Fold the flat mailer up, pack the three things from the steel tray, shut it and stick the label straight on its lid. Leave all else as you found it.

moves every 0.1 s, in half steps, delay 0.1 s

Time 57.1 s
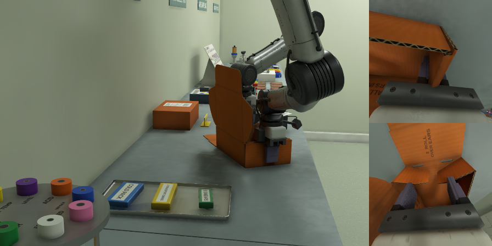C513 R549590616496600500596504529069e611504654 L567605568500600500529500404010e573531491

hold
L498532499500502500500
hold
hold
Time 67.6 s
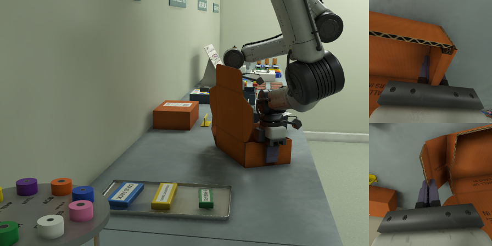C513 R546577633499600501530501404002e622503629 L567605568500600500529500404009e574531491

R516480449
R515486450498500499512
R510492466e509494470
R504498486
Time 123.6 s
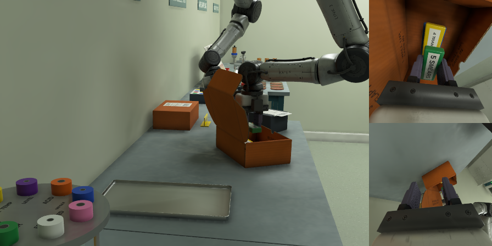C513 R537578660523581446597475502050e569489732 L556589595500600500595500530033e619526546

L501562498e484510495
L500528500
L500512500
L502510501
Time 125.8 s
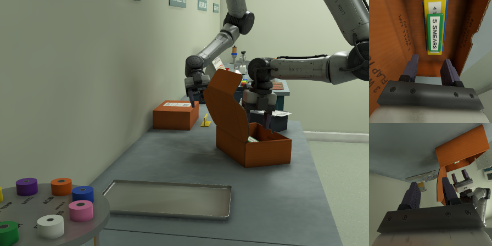C513 R517572643517564425598485509050e556501728 L559582581489599503599511502051e622521521

R494442458525472487500 L508484436503536514500e497462401
R498440458524472489500 L510484435501536513500e495454404
R498444463523474491500 L510484435501536513500e491450406
R496464476514484493500 L508484436502536515500e488444407
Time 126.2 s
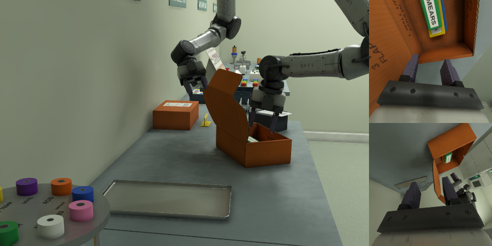C513 R515559633537575445593473527050e542507726 L561578566480597509594522473051e620511501

R499488490505494496500 L508484436502534515500
L511484438503534514500
R502502501500500500500 L513484439501536513500
L506486442501536513500
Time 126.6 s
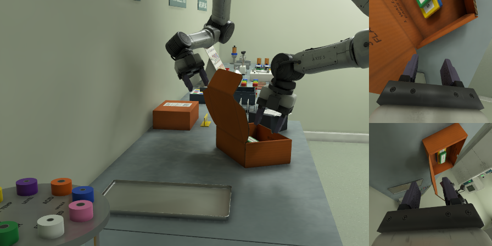C513 R515557632540575448591471528050e539509724 L562575554473595516583531454051e618498483

L503486450503536514500
L499486464502536515500
L495486475500536514500
L489488488501536513500
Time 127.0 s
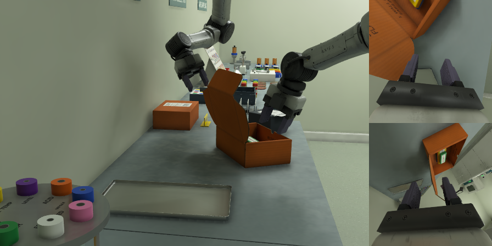C513 R515557632540575448591471528050e539509724 L563572544469592524564539434051e613487472

L483490496501536513500
L484490499500536514500
L486490500500536514500
L487490499501536513500
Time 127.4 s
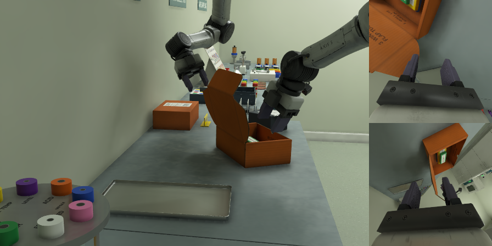C513 R515557632540575448591471528050e539509724 L560569543468589533541545420051e609484468

L484490499501536513500
L484488499500536514500
L484488499502536515500
L486490500503536514500
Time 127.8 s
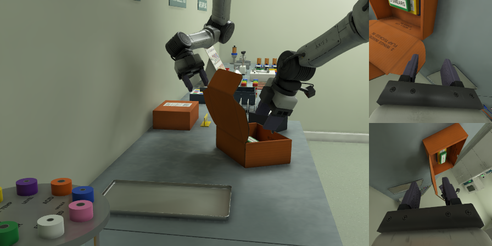C513 R515557632540575448591471528050e539509724 L557567543469585542514548413051e604481465

L485490498501536513500
L485490498501536513500
L487490499500536514500
L486490500500536514500
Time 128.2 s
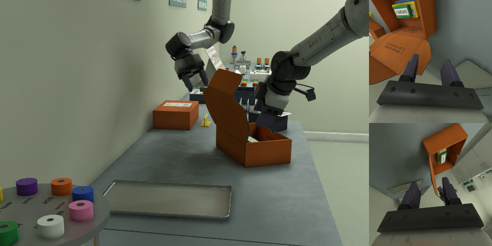C513 R515557632540575448591471528050e539509724 L553565543473581552483549414051e598479462

L487490499501536513500
L485490498501536513500
L487488499500536514500e456486486
L488488500500536514500e458486487
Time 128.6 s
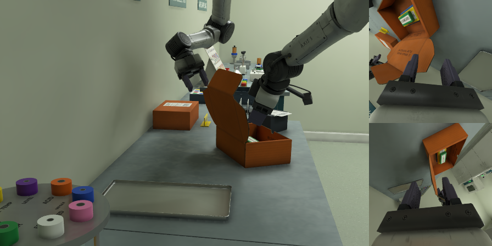C513 R515557632540575448591471528050e539509724 L551563543479579557460547421051e590476459

L487490499500536514500
L487490499501536513500
L487490499501538513500
L485490498500538514500
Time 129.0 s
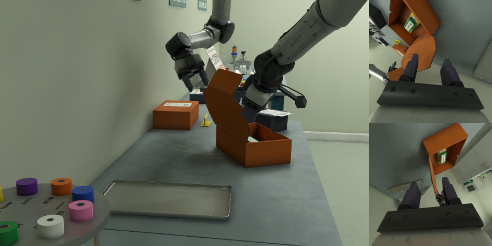C513 R515557632540575448591471528050e539509724 L548561543487577562437542435051e582473457

L485490498500538514500
L487490499500536514500
L488490497501536513500
L488490497501536513500
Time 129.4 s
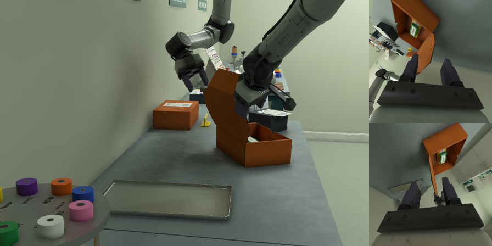C513 R515557632540575448591471528050e539509724 L545559542496576565418535454051e574471456

L488492497501534513500e479496499
L493494500501522510500
hold
L500500500500502500500
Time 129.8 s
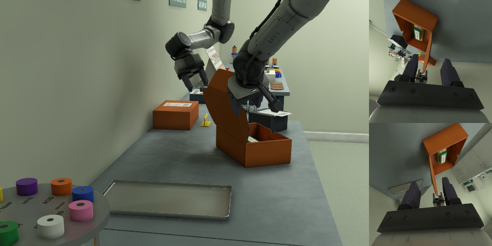C513 R515557632540575448591471528050e539509724 L543557542503575566408528471051e571470455

hold
hold
R516528482 L502528527
R531554463500500500464 L501554550502500501463
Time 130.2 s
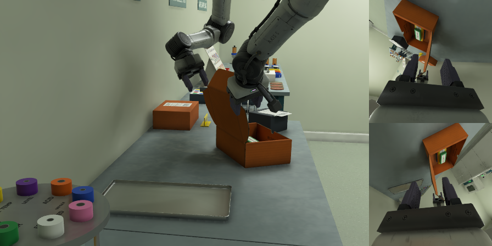C513 R516559631540575448591471528050e540510723 L543559543504576565408529472051e569472456

R530550464 L502550549
R517530477 L502530527
R510520485 L501520517
R509518487 L502518515
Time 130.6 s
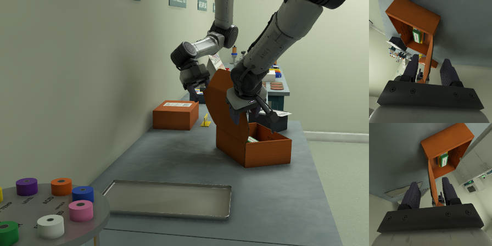C513 R520567625540575448591471528041e544515717 L543567550503575566408529472041e564482460

R507512493 L501512510
hold
hold
R500500500500500500486 L500498500500500500486
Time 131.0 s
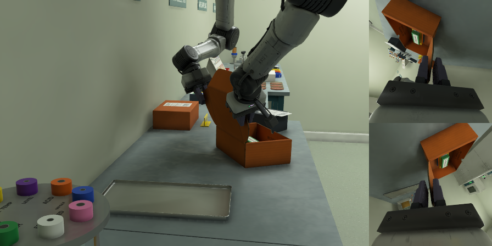C513 R521569624540575448591471528014e544516716 L544569552503575566408529472014e564484461

hold
hold
hold
hold
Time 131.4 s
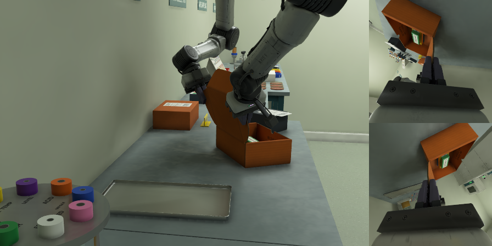C513 R521569624540575448591471528003e544516716 L544568552503575566408529472003e564483461

hold
R502498501502502501500 L502500501498498499500
R510498504503516507500 L510498504494484501500
R518496505505530510500e567482507 L519496507490472505500
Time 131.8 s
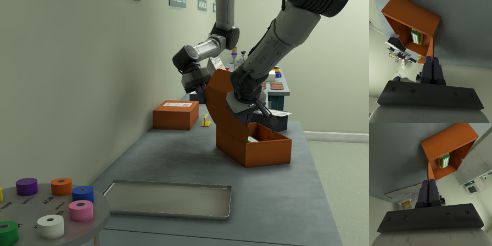C513 R521568624536576447593472524002e546515717 L544568552500576565409527468002e568484461

R527496506506536513500e586478503 L527496510487464506500
R527496503506538513500e593476495 L524496511488460507500
R522496502504538512500e597474489 L520498510488460507500
R523496501504540512500 L520498510488460507500
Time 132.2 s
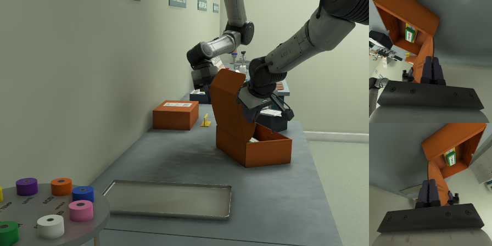C513 R527567625512581443598481495002e565510717 L549567554478581554422518440002e587489464

R522498500504540512500 L519498512491460506500
R522498500502540511500 L517500514491460506500
R520500499501540513500 L516500515493460507500
R521500497501540513500 L516500515492460509500
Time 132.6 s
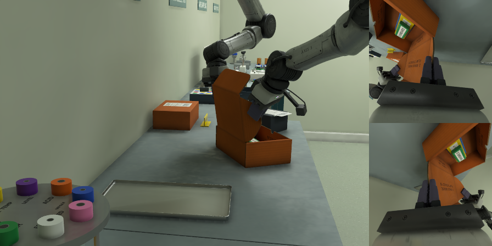C513 R531567625492583444595489470002e586504709 L552567557462582542439511422002e602493471

R522500495500540512500 L516502515493460507500
R520502494500538512500 L514502516495460508500
R520502494498538511500 L514502516495460508500
R520502494498538511500 L513504518495462508500e548526555
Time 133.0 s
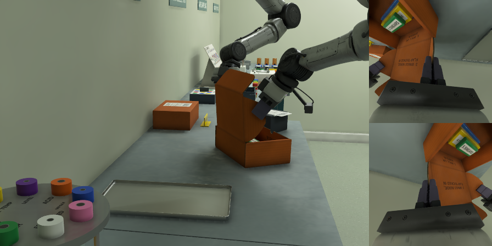C513 R536567624468581451581497442002e606495695 L556567560445581522466503406002e615498482

R518502495499538509500 L511504516497464508500
R514504493497534508500e535470456 L509504515497466508500
R514504493497532508500e505488503 L509504515498468506500
R515504495497532508500e493498522 L507504519500466507500
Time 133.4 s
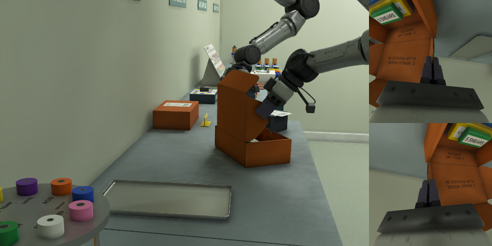C513 R539568623453578459567500425002e614488685 L557568563438578508487500401002e624503493

R514504493497534508500e495502511 L508506517500466507500
R514504490496536507500e499502497 L506506516499464509500
R514504490496536507500e504502486 L506506516501464510500
R512506489495538508500e507504478 L505506518502464508500
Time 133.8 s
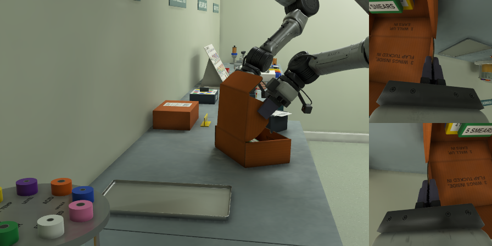C513 R542569621439574470546501411002e615487683 L559568566433574490513499401002e631506506

R513506491494536510500e506504475 L504508517502464511500
R514510493492530512500e501508484 L506510516502470515500
R517514496491522518500e480526516 L511514512499478521500
R521518501490512527500e453546551 L518520509493490529500
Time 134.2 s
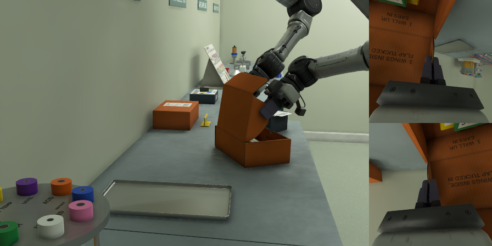C513 R545570619427565481525499403002e614490682 L560570569428565474534501406002e635509518

R522522507490502534500 L521524508492498535500
R519526507491498537500 L521528508491502537500
R517528506489500536500 L519528507489500536500
R516528505489500536500 L517530506489500536500
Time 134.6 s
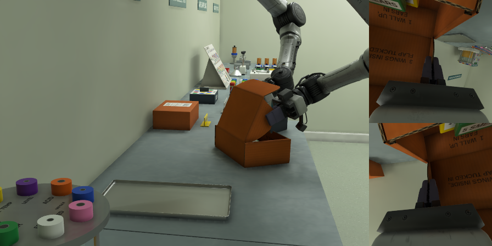C513 R549575621412542477524497403002e602501691 L565575571414541469535503406002e634512523

R516530505490500538500 L516532505491500537500
R514530504490500538500 L514534504491500537500
R509526501491500532500 L511530502492500531500
R503516499494500517500 L504518500496500517500
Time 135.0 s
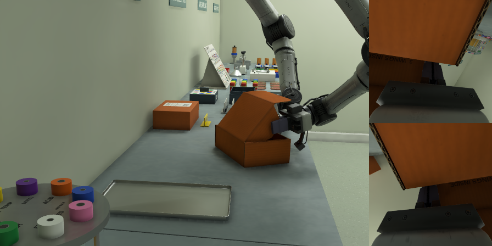C513 R553581622404514474525496403002e593512687 L568581572407514467534505406002e628518530

hold
L500502500501502498500
hold
hold
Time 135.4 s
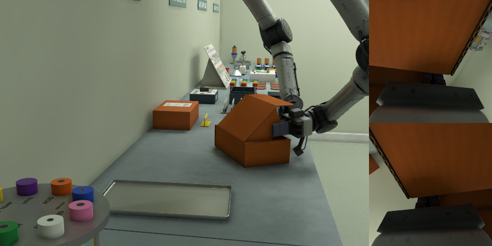C513 R553581622404512474525495403002e592514686 L568581572406511467534505406002e628519531

R500500500501500498522
hold
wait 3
R500500500500500500500
hold
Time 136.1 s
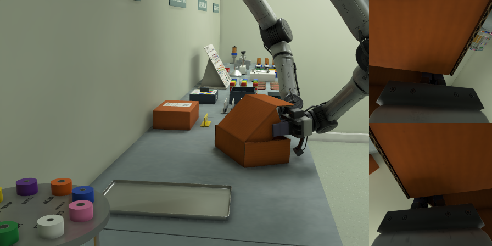C513 R553582622404512474525495403023e592513686 L568581572406511467533505406002e628519531

hold
R511500502
R541494514
R566490523504498498500
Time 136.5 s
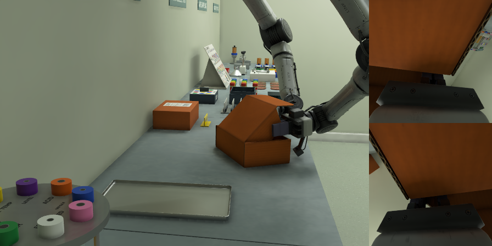C513 R554581622404512474525495403024e593513686 L568581572406511467533505406002e628519531

R561490527514488493500e511476535
R542492524524478489500e502474553
R521494523529474488500
R514494519529474488500
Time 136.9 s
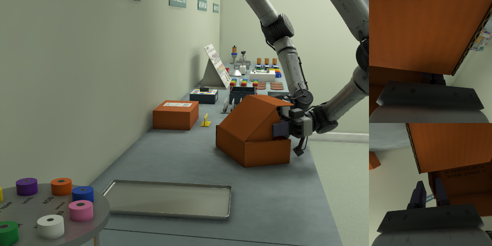C513 R565580627408521466535505407024e594507696 L568581572406511467533505406002e628519531

R509494520527476487500
R510494521527476487500
R510496521529474488500e484472554
R510496521529474488500e475476553
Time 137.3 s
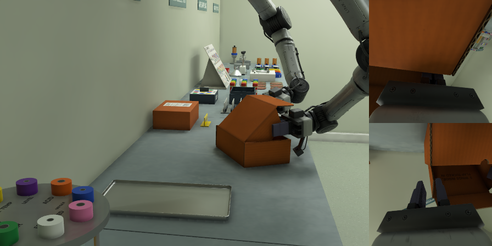C513 R567578631418537457552519417024e593500706 L568581572406511467533505406002e628519531

R509494523527474487500e471478553
R512494522527476487500e468480551
R511496524529476488500e462486549
R509496534532472487500e457484549
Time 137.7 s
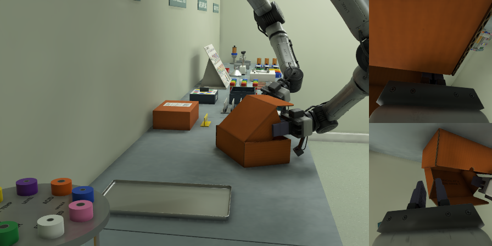C513 R570577634430554453567528432024e587496716 L568581571406511468533504406002e628519530

R512488522530470486500e459486542
R518484505529472488500e465490532
R524478496529474488500e472496522
R526470488529474488500e476502515
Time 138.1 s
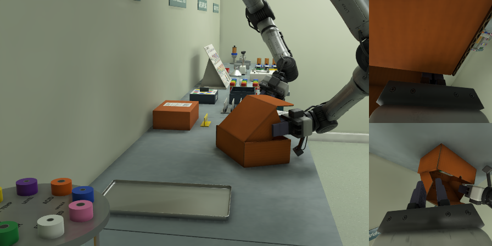C513 R573575639445570454582533454024e580494724 L568581572406511468533505406002e628519531

R530464479527474487500e480508506
R530462472529474488540e495508497
R521462464529474488540e512508484
R509466453529474488540e526516471
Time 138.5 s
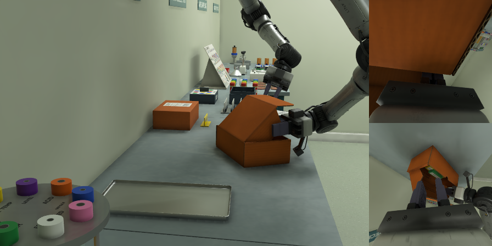C513 R579567634460583461592533477024e578495723 L568581572406511468533505406002e628519531

R491472440529476488540e528532456
R477476428530476486540
R466476419529474485540
R461478416527472487540
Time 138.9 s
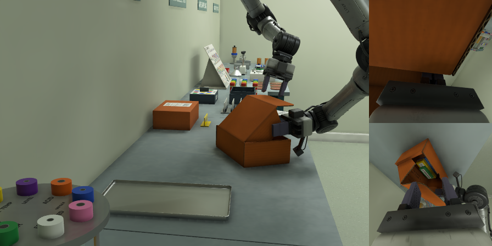C513 R576561621475593474597526499058e584504711 L568581572406511468533505406002e628519531

R460480415527474487500
R461482420527474487500
R466488431526476488500
R471500446523480491500
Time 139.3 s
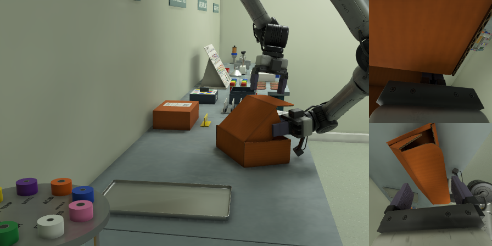C513 R568557604488599490597514522094e587517686 L568581572406511468533505406002e628519531

R482514462513490494500
R488526478
R495536492
R497536498
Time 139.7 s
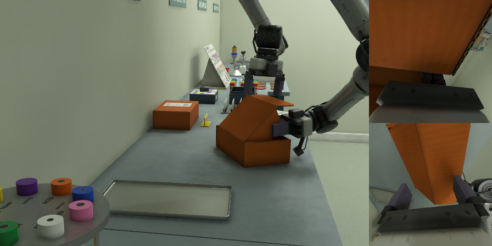C513 R564560597492600497595508529094e586521678 L568581572406511468533505406002e628519531

R499522502
R500508500
hold
hold
L500502500501500498522
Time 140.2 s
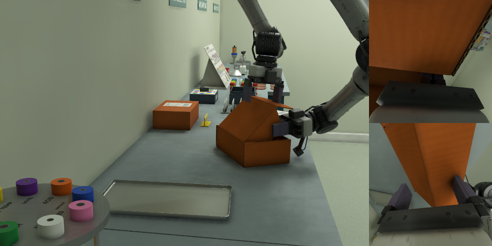C513 R564564597492600497595508529094e585521678 L568581572406511468533505406002e627519531

hold
hold
L500500500
hold
hold
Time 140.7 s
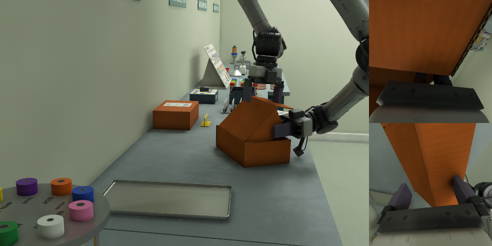C513 R564564597492600497595508529094e585521678 L568582572406511468533505406024e627519531

L511498502501498498500
L540494509499498497500
L565492513503500492540
L563492502508502479540
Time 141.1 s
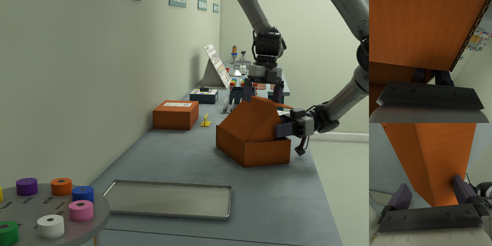C513 R564564597492600497595508529094e585521678 L573581573407513467534504406024e631517531

L542494486515504469540
L523496472515506465540
L513498465515506465540
L512496463516506463540
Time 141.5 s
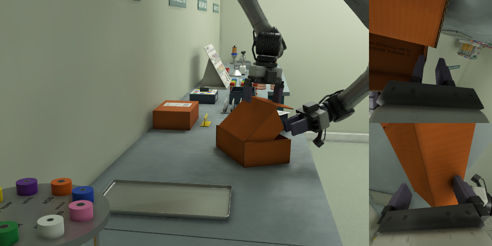C513 R564564597492600497595508529094e585521678 L581580570411536472532506405036e636509521

L511496464518506464540
L513496465518508464540
L508498465515506465535
L507500467516506463500
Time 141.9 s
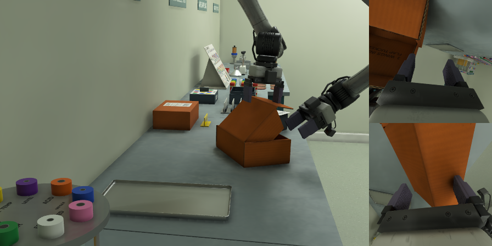C513 R564564597492600497595509529094e585521678 L584579562423561482530510405072e638500507

L501504472516506463500e482474439
L492508479515506465500
L484512485515506465500
L479516489518506464500
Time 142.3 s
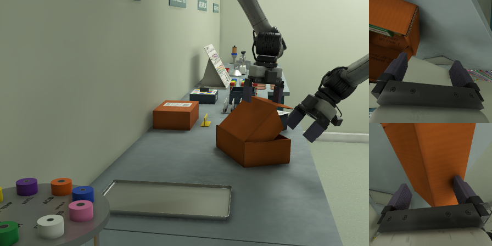C513 R564564597492600497595509529094e585521678 L583580557441580493529513405094e633496496

L476518489518506464500
L475518491516506463500
L475518494516506463500
L477516492518506464500
